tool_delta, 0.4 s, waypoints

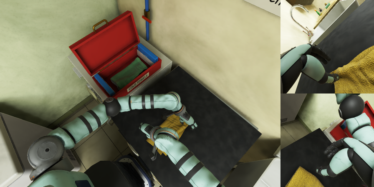R -16 728 133, 0 100 0, -71 0 71, 37, tips 13 15 105, 18 64 105, 3 64 106. L 203 793 183, 16 98 -11, -81 20 56, 39, tips 13 -13 104, 17 -64 105, 3 -64 105. Base. Camera 1693, -6 90 43, 100 7 0

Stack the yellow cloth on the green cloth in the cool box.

R500501500500500500501t500501500m500500500 L479595414479501510498t500498500i500499499m500500500 B500500500
